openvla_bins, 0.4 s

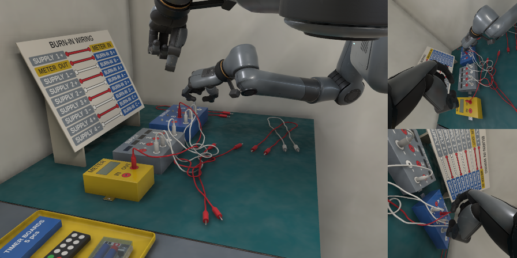R 16 -93 1085, -7 54 84, -97 -23 6, 7, tips 17 30 107, 25 63 109, 6 44 75, -13 40 67. L -54 -123 707, -16 91 40, 21 42 -88, 7, tips 17 -30 108, 25 -63 109, 6 -44 75, -13 -40 66. Base. Camera 424, 0 -94 -35

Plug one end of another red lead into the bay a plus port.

146 150 113 147 179 146 18 128 128 128 128 128 128 128 128 128 128 128 128 128 128 128 128 128 128 20 128 128 128 128 128 128 128 128 128 128 128 128 128 128 128
